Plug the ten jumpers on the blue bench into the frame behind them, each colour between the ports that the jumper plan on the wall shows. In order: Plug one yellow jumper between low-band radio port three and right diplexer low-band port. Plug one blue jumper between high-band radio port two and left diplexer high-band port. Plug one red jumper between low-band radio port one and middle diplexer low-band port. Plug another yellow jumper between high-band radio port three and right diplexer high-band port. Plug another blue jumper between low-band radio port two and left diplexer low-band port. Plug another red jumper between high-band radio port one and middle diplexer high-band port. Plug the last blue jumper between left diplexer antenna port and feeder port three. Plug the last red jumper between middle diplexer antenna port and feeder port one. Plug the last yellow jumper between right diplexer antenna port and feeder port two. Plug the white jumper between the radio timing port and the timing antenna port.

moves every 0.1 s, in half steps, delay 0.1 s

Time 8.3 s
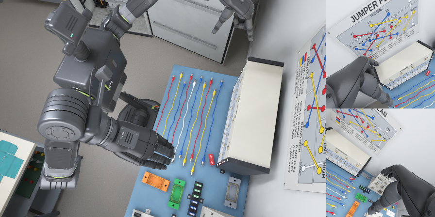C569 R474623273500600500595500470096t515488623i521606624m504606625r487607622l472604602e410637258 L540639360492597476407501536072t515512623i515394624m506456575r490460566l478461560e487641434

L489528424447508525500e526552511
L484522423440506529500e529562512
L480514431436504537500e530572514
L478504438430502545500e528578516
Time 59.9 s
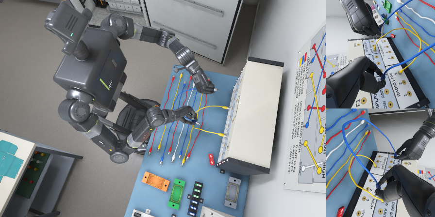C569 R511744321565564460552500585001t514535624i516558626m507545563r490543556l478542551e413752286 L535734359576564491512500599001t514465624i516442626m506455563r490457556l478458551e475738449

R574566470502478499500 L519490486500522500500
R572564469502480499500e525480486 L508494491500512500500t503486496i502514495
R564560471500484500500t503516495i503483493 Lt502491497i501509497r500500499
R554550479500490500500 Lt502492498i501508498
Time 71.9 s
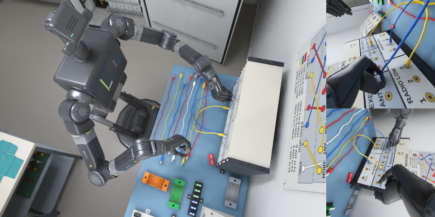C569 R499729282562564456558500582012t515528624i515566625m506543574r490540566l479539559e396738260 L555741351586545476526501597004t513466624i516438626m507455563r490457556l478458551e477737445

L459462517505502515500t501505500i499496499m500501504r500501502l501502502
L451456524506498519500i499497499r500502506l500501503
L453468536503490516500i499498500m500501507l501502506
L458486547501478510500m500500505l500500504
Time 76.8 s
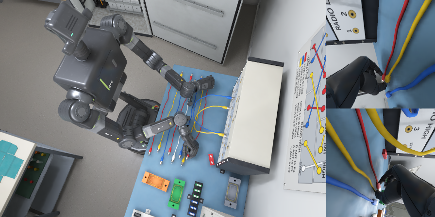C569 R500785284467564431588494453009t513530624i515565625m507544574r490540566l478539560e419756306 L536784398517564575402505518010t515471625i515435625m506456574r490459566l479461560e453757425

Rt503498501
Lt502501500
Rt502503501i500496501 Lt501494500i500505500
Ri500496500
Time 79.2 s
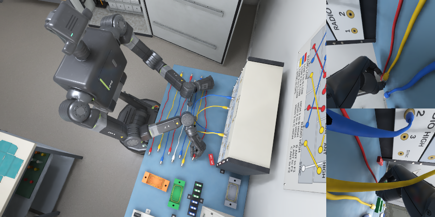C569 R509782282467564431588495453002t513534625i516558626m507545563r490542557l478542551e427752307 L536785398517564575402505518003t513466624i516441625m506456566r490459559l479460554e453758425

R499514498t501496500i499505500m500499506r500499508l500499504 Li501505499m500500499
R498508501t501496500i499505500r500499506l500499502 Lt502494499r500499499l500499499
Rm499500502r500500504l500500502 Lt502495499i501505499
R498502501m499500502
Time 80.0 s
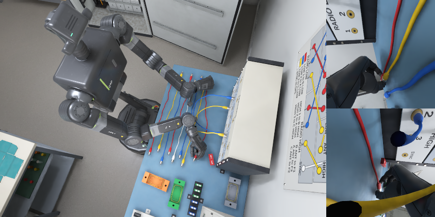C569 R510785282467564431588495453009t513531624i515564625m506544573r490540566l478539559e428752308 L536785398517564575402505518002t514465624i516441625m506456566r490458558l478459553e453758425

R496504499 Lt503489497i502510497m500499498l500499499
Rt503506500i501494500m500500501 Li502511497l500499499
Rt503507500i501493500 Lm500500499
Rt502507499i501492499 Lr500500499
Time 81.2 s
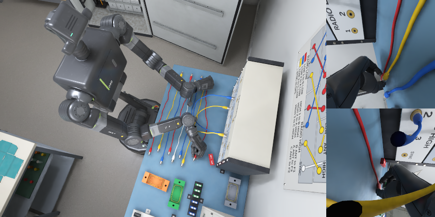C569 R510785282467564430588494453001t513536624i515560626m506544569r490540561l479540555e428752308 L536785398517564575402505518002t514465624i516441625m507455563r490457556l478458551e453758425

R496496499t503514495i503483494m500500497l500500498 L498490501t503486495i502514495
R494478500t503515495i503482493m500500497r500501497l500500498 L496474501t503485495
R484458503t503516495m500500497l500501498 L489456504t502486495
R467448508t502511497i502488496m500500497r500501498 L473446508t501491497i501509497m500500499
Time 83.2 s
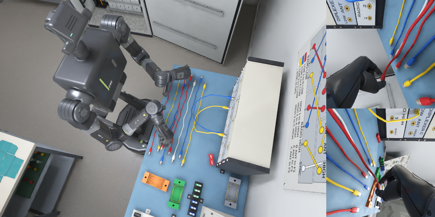C569 R467768296467564431588495453002t514535625i516559626m507545563r490543556l478542551e398763304 L502768408517564575402505518002t514465624i516441626m507455564r490458557l478458552e432764438

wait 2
L502500499
hold
R501496502 L502496499
R504484505500494500500 L502482493500506500500
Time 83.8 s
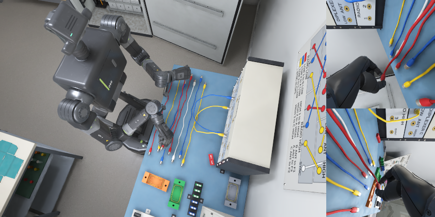C569 R467768296467564431588495453002t514535625i516559626m507545563r489543557l478542552e398763304 L503768408517564575402505518002t514465625i516441626m507455564r490458557l479459552e432764438

R511466509500486500500 L502464487500514500500
R517442515501474502500e524492482 L505438475500526500500
R524422522501466502500 L507420468500534500500
R529418524498462501500 L510418465503538501500
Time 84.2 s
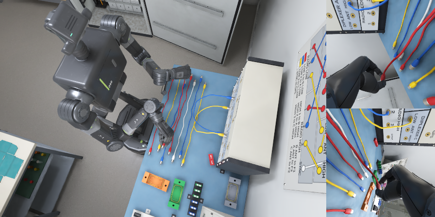C569 R469762298474564428592495462002t514535625i516559626m507545563r489543557l478542552e400762302 L504761405524564573404505528002t514465625i516441626m507455564r490458557l479459552e434763438

R534428527498462501500 L511432469503538501500e525494486
R539450532501462502500 L514454472501538502500t500492498m500500501e506498492
R546468534501462502500 L517474476500538500500e503498510
R551480536500462500500t501510497i501491497m500500501 L521486479500538500500t501490497i502509497
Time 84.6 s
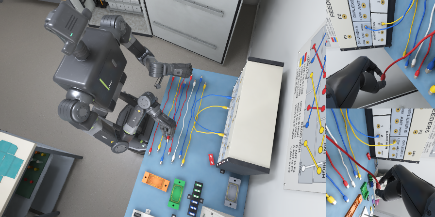C569 R478746304496564423600496492002t514535625i516559626m507545563r489543557l478542552e410759300 L507746397545564562417504556002t513465625i516441626m507455564r490458557l479459552e440762436

R554484538500462500500t502511497i502489496r500500499l501500499 L521490481500538500500t502489496i502511496m500500499r499499499l500499499
R553486536501462502500t502513496i502487495m500500499 L522492483500538500500t502487496i502513496
R553486534501462502500t502515495i502486495 L522492483502538499500t502486495i502514495
R553486534500462500500t502516495i502485495 L521492481503538501500t502484495i502515494r500500499
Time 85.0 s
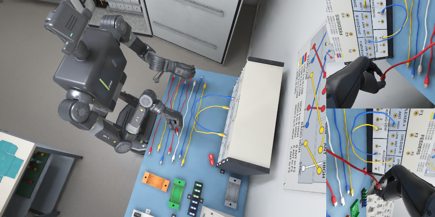C569 R490743312517563425598497520002t513535625i516558626m507545563r490543557l478542551e415757299 L512744393561563548436503577002t513465624i516441626m507455563r490457557l478458551e443759444

R551486534500462500500t503518494i503484494 L521492481501538502500t503483495i502516494
R553486534500460500500r500501499e529476472 L521492481501538502500m500500499
R553486534500460500500t503517494e536466455 L521490481500538500500i503515494
R553484534500462500500e535464459 L521490481500540500500
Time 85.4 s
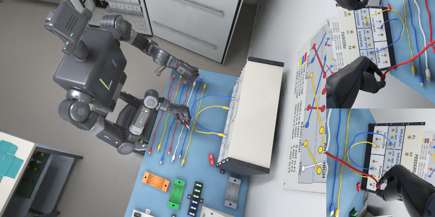C569 R502740320537563432589498546001t513535624i517558626m507545563r490543556l478542551e421752294 L517743388571563531459502591001t513465625i516442625m507455563r490457556l478458551e449755453

R553484534501462502500 L521492481500540500500
R553486534501460502500 L523490480500538500500
R552486532501460502500 L523492480501538502500
R552484532500462500500 L527496481501538502500
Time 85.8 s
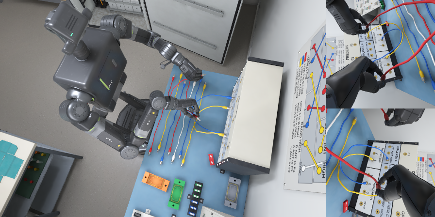C569 R514738328554563444572500569001t513536624i517558626m507545563r490543556l478542551e428746290 L523741383577563510486501599001t513465625i517442625m507455562r490457556l478458551e455748461

R554484531502462499500 L534506481501536502500
R554486531502460499500 L548528481500530500500
R553486529501462502500 L562546478500526500500
R549486529501464502500 L572562477500522500500e527490485
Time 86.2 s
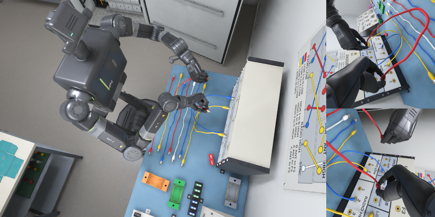C569 R527735335566564461551500586001t513536624i517558626m507545563r490543556l478542551e435739288 L532745379577564493509500600001t513465625i517442625m507455562r490457556l478458551e461742465

R544486526500468500500t504517494 L577566478500520500500t504483494e531492473
R528490516500478500500 L572566477500520500500e533494466
R513492508502488499500 L569560478500518500500
R503494503502494499500t504514495i501486495 L555550483500512500500
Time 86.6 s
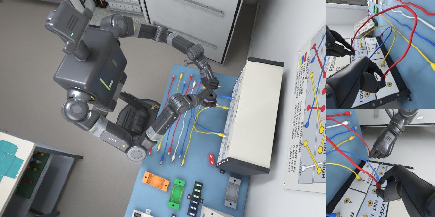C569 R535733341572564474533501594001t513536624i517558626m507545563r490543556l478542551e440734287 L548759374574564481524500597001t513464625i517442625m507455562r490457556l478458551e468740458

Rt504509497i500491497 L541538485500506500500
Rt504508498i500493498 L528526489
Rm500500501r500499501 L517516493t504488496i500511496
Rt501509498l500500501 L507506496t504492498i500507498
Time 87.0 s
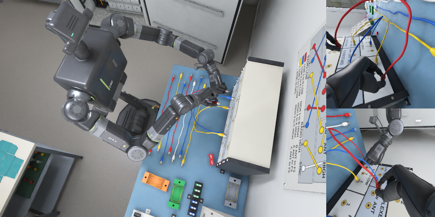C569 R536733341573564476532500595002t515535625i516559626m507545563r490543556l478542551e440733287 L557767371573565478528501596001t513465625i517442625m507455562r490457556l478458551e471740453

Lm500500501
Li501507498r500500501
Lt501492498l500501501
hold
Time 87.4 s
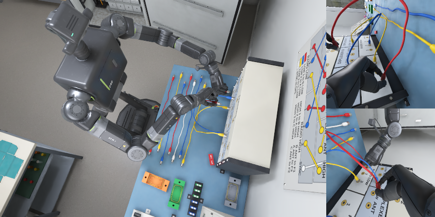C569 R536733341573564476532500595002t515535625i516559626m507545564r490542557l478542552e440733287 L558768371573564478528500596002t516465625i516441626m507455563r490457556l478458551e471740452

hold
L496496499
R495498497 Lt500492497m500500501l501500500
hold
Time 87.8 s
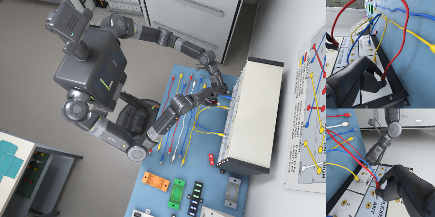C569 R536733341573564476532500595002t515535625i516559626m507545564r490542557l478542552e440734287 L557768371573564478528500596002t516465625i516441626m507455563r490457557l478459552e471740452

hold
hold
Rt500509497i502491497m500500501
hold
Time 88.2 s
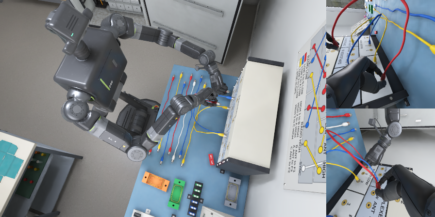C569 R535733341573564476532500595002t515535625i516559626m507545564r490542557l478542552e440734287 L557768371573564478528500596002t515465624i516441626m507455564r490457557l478459552e471740452

L504496499503506501500
L510494497501510504500
L513494496501508504500t499492498
L513494494501504502500
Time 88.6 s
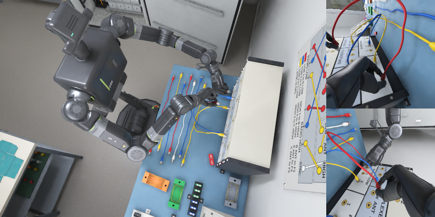C569 R535733341573564476532500595002t514535624i517559626m507545564r490542557l478542552e440734287 L558767371572566476531500595002t515465624i516441626m507455564r490457557l478459552e473739451

L509496495499502498500
L505496496497500490500
L501500497493500479500
R497498499 L499500498491500471500t501491497i502509497
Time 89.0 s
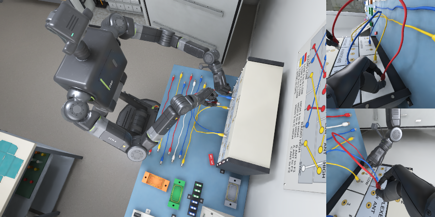C569 R535733341573564476532500595002t514535624i517559626m507545565r490542557l478542552e440734287 L561767370573563474533500594002t514465625i516441626m507455564r490457557l478459552e473739450

L500500500490498469500t501490497i502510497
L502498499491498471500t500488496i502512496m500500499r500500499
L502498499494500481500t500487496i502513496l500499499
Lt500485495i502514495
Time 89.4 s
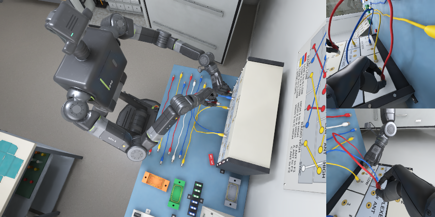C569 R535733341573564476532500595002t514535624i517559626m507545565r490542557l478542552e440734287 L561767370583547471532500595002t515465624i517441625m507455564r490457557l478459552e468743451

Lt500484495i502516494
hold
L502494499500498500500t500480493i502519492
L505494496500496500500t503469486i505529485
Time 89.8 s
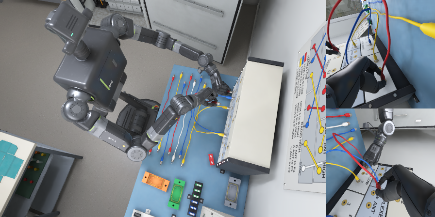C569 R535733341573564476532500595002t514535624i517559626m507545565r490542557l478542552e440734287 L561767370585544471533500594001t515465624i517442625m507455563r490457556l478458551e467744451

L509494495499494498500t504465483i507533482
L515492495t504464482
L520494496
L523494495i507533481
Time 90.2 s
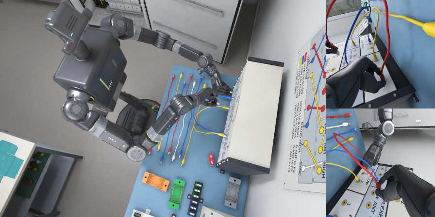C569 R535733341573564476532500595002t514535624i517559626m507545565r490542557l478542552e440734287 L562767370585544473530500595000t514464624i516442625m507455563r490457556l478458551e468744450

L522494495
Lt505465482
hold
hold
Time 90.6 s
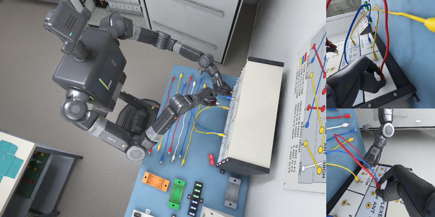C569 R535732341573564476532500595002t514535624i517559626m507545565r490542557l478542552e440734287 L563767369585544473531500595000t515464624i516442625m507455563r490457556l478458551e469744449

L514496498t502481493i503518493
R505502496 L508496499t499500500i500501500
R512508498500502500500 L502498499t499501500i499499500
R523516499500504500500 L496498501t499501500i499499500
R534528495500506500500 L492496501t500501499i500499499
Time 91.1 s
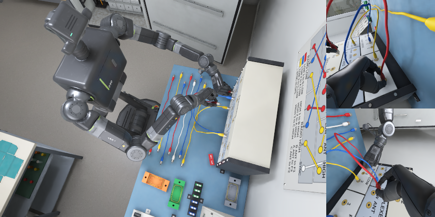C569 R536733341572564475532500595002t514535624i517559626m507545565r490542557l478542552e440734287 L563767369586544473530500595003t515466625i517440626m507455563r490457556l478458551e468744450

R541534489 L490492501501500502500t500502499i500498499
R536532487 L478482505502500508500t500507500i499494500m500500502r500501502l501502502
R526524490t503510497 L467470508504500511500t500506500m500501507r500502506l500501503
R515514493t502509498i500492498m500500499 L448452514504500513500t500503500i499498500m499502508r500500505l501502506
